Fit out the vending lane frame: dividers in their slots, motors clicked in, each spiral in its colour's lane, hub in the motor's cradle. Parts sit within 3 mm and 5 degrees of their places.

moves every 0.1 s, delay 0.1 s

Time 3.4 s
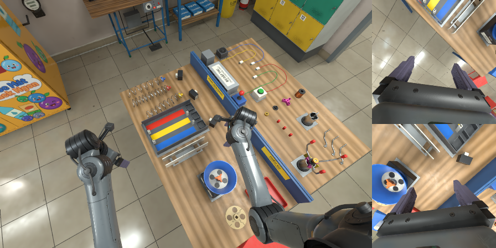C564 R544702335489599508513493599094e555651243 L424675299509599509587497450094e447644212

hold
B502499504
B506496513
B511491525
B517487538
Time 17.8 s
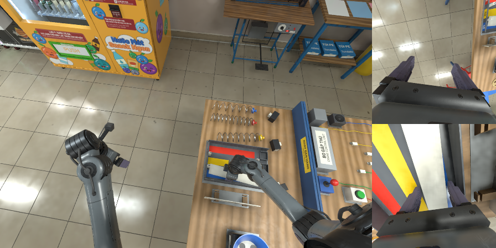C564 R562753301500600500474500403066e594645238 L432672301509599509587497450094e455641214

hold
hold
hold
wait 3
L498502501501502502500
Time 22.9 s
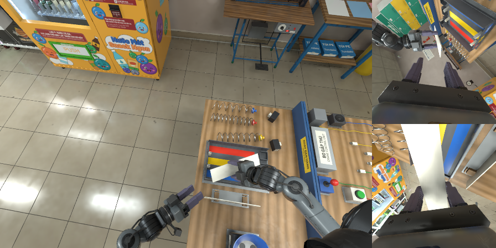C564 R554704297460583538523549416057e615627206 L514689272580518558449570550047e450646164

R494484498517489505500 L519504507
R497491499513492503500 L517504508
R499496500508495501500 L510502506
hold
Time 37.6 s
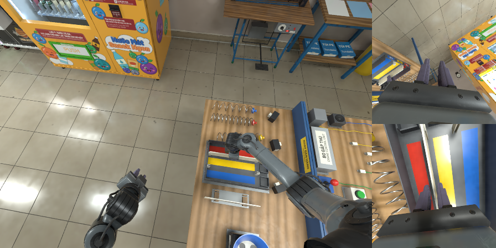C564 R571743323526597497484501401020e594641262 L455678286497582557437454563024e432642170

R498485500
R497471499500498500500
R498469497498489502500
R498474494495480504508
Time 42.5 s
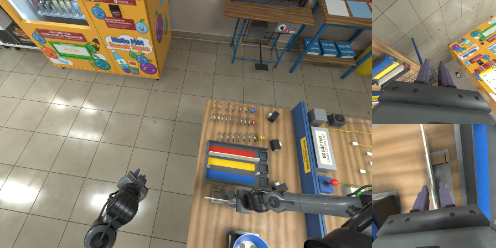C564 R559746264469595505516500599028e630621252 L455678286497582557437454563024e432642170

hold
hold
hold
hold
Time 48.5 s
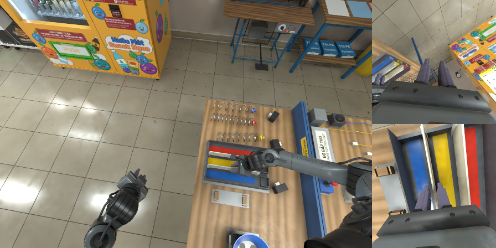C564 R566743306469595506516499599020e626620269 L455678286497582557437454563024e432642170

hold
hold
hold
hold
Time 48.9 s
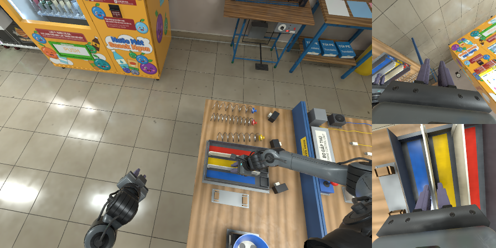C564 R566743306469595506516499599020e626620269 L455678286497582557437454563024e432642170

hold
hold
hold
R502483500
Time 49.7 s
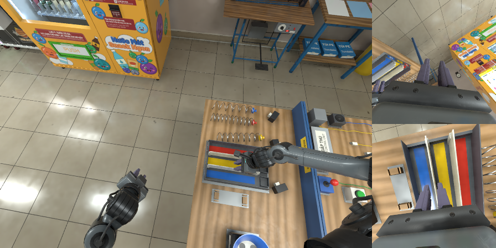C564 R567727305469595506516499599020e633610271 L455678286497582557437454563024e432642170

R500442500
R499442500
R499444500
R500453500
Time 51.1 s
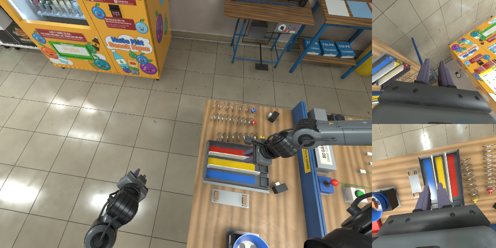C564 R567688305469595506516499599020e641571285 L455678286497582557437454563024e432642170

R500518499e500518500 L500518500e502520500
R500522501e500523499 L500522500e499520500
R500526500e500527498 L500526500e496519500
R499524500e500526499 L500525500e496519500
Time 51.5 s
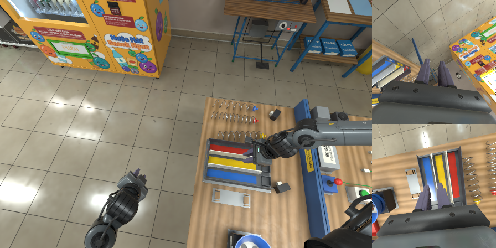C564 R565693304469595506516499599020e640577284 L454683285496582557437454562024e432648168

R500522500e500522500 L500521500e499520500
R501520500e500520500 L501519500e500520500
R500519501e500520500 L500520500e500520500
R500520500e500521500 L500520500e500520500
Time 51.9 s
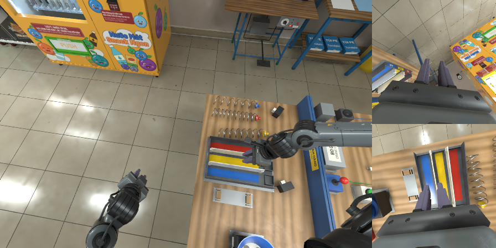C563 R566694304469595506516499599020e641577283 L455684284496582557437454562024e431646168

R500520500e500520500 L500520500e500520500
R500520500e500519501 L500519500e501520500
R500519500e500519501 L500519500e501520500
R500518500e500518501 L500519500e501520500
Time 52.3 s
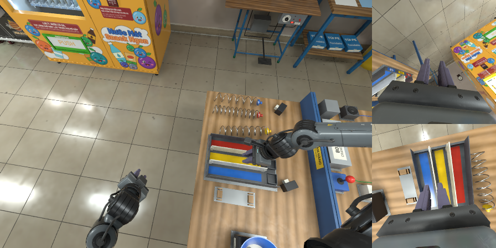C564 R564695304469595506516499599020e638578283 L452684285496582557437454562024e428647168

R501520499e500519500 L501519500e500520500
R500519501e500520500 L500519500e500520500
R500517500e500517501 L500517500e502521500
R500513500e499511504 L500513500e505522500
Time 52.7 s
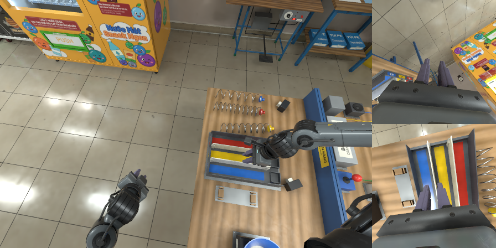C563 R566693305469595506516499599020e641576283 L454683286497582557437454563024e430645169

R500507500e499506503 L500507500e504513501
Le501503500
hold
hold
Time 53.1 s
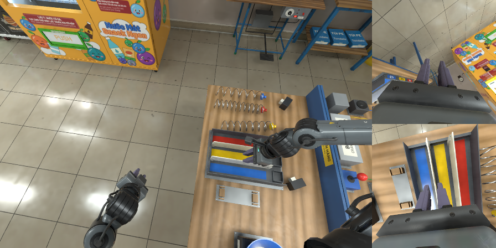C563 R566693303469595506516499599020e640576283 L454683285497582557437454563024e432648168

hold
R501498501500501500538
R509489503502509499500
R521482505505517499500e489451516
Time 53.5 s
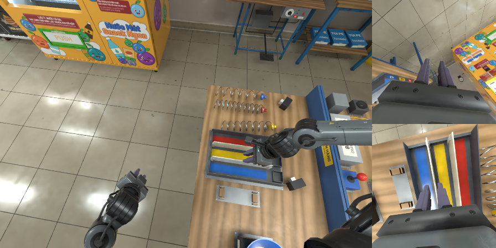C563 R566693303469595506517499599020e640575283 L454683285497582557437454563024e432648168

R538484509507524500500e487444514
R552490513508529502500
R559497515509530503500
R560503517509529504500
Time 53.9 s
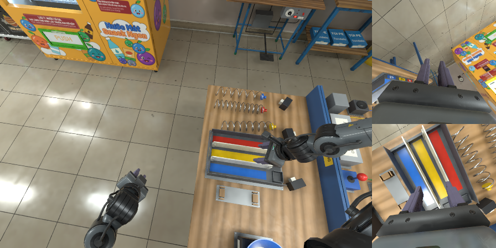C563 R578687306474594522544492589058e636554288 L454683285497582557437454563024e431648168

R560509518510528505500
R558512518510526507500
R557516518511525508500
R555519520511525509500
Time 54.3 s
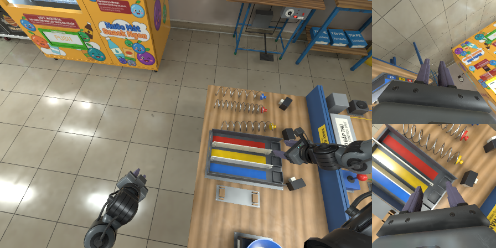C563 R608690314483587546582486556058e637555286 L454683285497582557437454563024e431648168

R552524522512525510500
R546526524513524511500 L500500500
R531526520511520510500
R517522517508515508500
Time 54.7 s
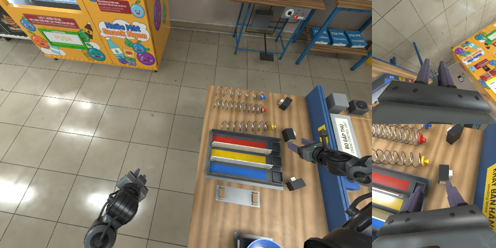C563 R629698323490577563597492525058e642572280 L454683285497582557437454563024e431648168

R506513511504508504500
R501504504502503501500
hold
hold
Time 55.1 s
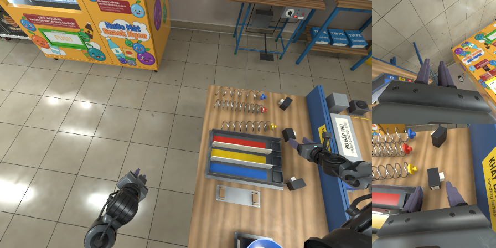C563 R636705329496569572600500506058e643582276 L454683285497582557437454563024e431648168

hold
hold
R499506500
R499511502499501500500
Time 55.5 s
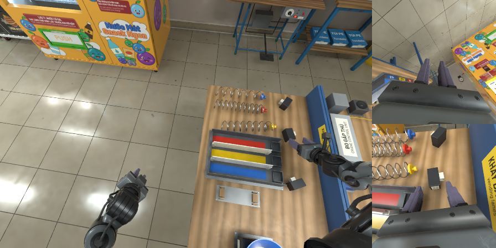C563 R636705328496569572600500506058e643582276 L454683285497582557437454563024e431648168

R499515509
R499517516
R499517519
R499515515
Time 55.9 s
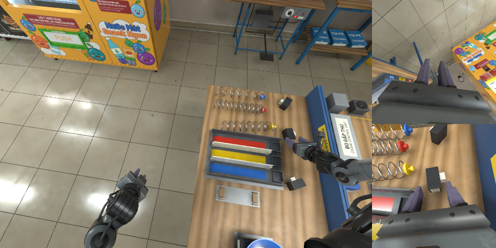C563 R636712333496569572600500505058e643588275 L454683285497582557437454563024e431648168

R500508509
R500502503
hold
R500500500500500500464
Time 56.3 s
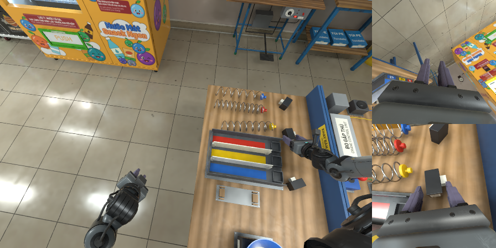C563 R636715337497570572600500505058e642593274 L454683285497582557437454563024e431648168

hold
hold
hold
hold
hold
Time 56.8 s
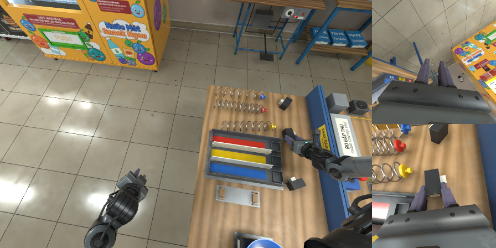C563 R636715337497570572600500505036e642593274 L454683285497582557437454563024e431648168

hold
hold
R500484499
R500468499500501502500
R500461501499508508500
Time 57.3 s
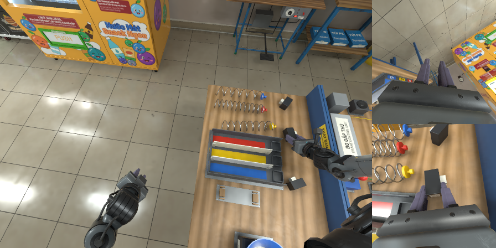C564 R635711336496570572600500505035e642590275 L454683284497582557437454563024e431648168

R498461500498516515500
R496465498498521520500
R495472497498524522500
R493477496498525523500
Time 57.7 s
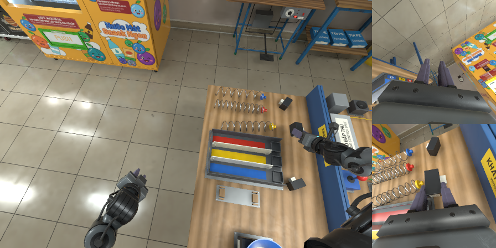C563 R635695335498571571595524479035e642572281 L454683285497582557437454563024e431648168

R492480496498526523500
R492483495499526523500
R491486495499526523500
R491488494499526523500
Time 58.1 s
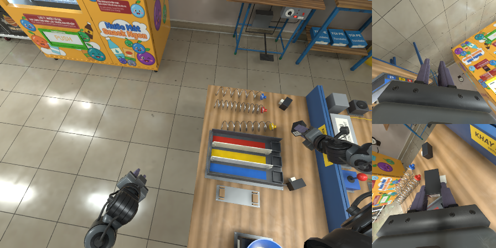C563 R631687333500572569566552446035e640562283 L454683285497582557437454563024e431648168

R490489495499526522500
R491491494499526522500
R490493494499526522500
R490495494499526522500
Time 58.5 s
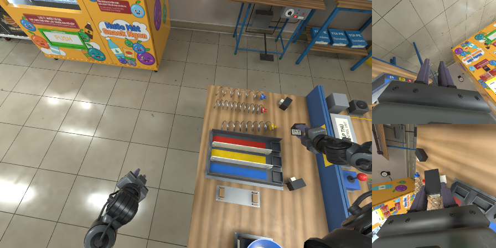C563 R627682331503574568519566427035e639556284 L454683285497582557437454563024e431648168

R490495495500526522500
R491497494500526521500
R490498494500526521500
R490500494500527521500
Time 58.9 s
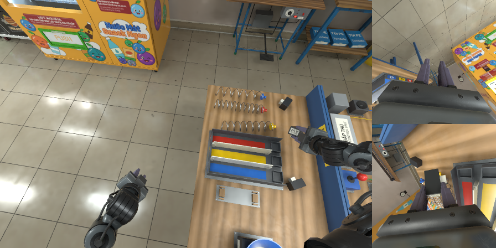C563 R622681328505575566468564430035e639554283 L454683285497582557437454563024e431648168

R491501495500527521500
R491502494500527522500
R491504494501527521500
R492506495501528520500
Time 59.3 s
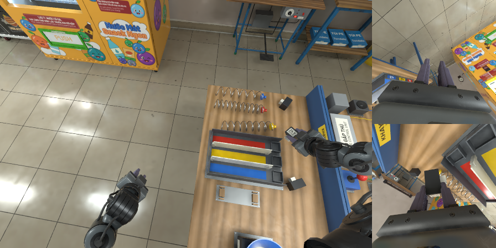C563 R618681326507577564425546453035e640554282 L454683285497582557437454563024e431648168

R492508495501528521500
R493511496501527521500
R494514496501527519500
R495520497501525517500
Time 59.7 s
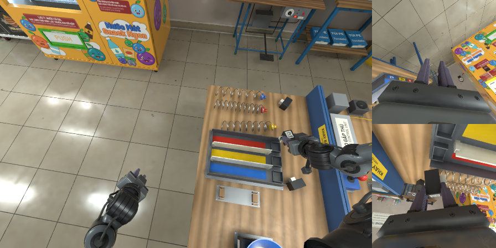C563 R615686324509578562402519491035e641559281 L454683285497582557437454563024e431648168

R497524498502521515500
R499525499501512509500
R500524499
R500519500
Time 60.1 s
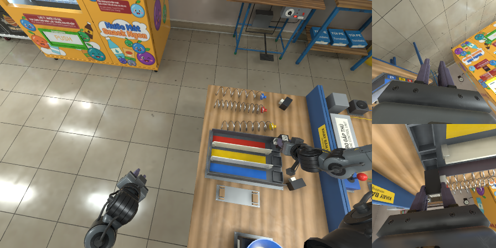C563 R614696323510579560401501516035e642569281 L454683285497582557437454563024e431648168

R500513500
R500506500
hold
hold
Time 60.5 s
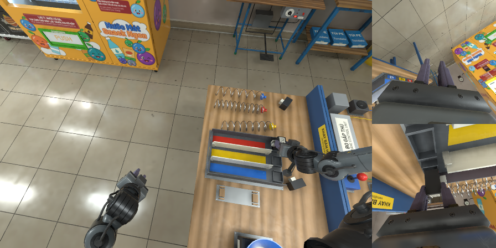C563 R614701323510579560401501515035e642576280 L454683285497582557437454563024e431648168

R501499500
R501500500
R501503500
R500505500501500500500
R500504500502500500500
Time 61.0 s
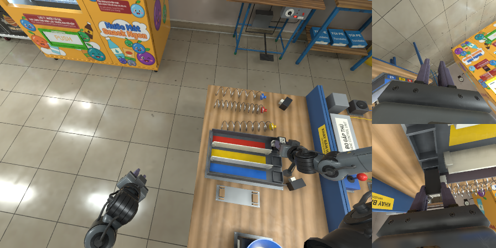C563 R614702323510579560401501515035e642576280 L454683285497582557437454563024e431648168

R500503500503500500500
R500503499506500499500
R500503497509500499500
R500503497506500499500
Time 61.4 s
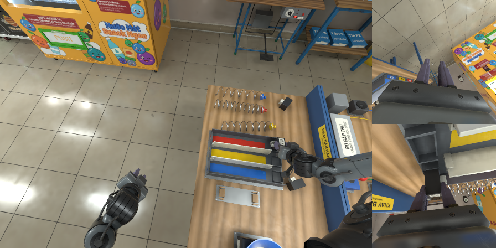C563 R614704322511575566401501515035e642581279 L454683285497582557437454563024e431648168

R502503499
R501504500
R500505500
hold
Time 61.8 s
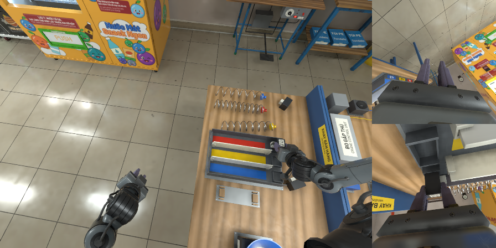C563 R614705322511572568401501515035e642585278 L454683285497582557437454563024e431648168

hold
hold
R500504500
R500508500501500501500
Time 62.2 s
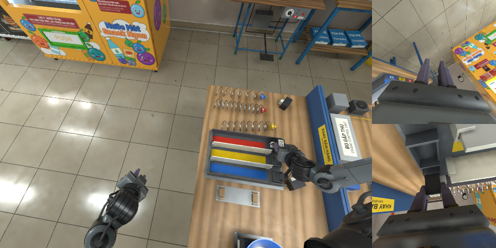C563 R614706322511572568401501515035e642586278 L454683285497582557437454563024e431648168

R500509500
R500507500
R500509500
R500511500
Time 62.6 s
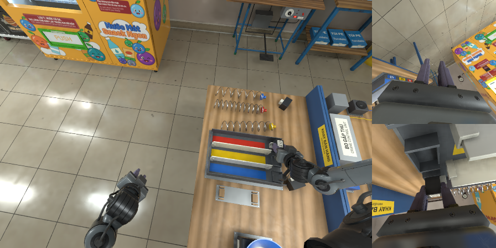C563 R614708322511571569401500516035e641589277 L455683285497582557437454563024e431648168

R500511500
R500511500
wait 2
R500507500
R500503500
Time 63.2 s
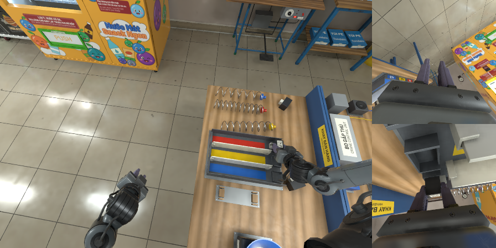C563 R614708322511571570401500516035e641590277 L455683285497582557437454563024e431648168

R500500500
R500498500
hold
hold
hold
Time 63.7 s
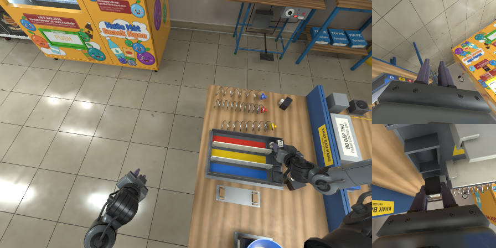C563 R614708322511571569401500516035e641589277 L454683285497582557437454563024e431648168

R500499500499500500510
R500500500499500500509
hold
hold
hold
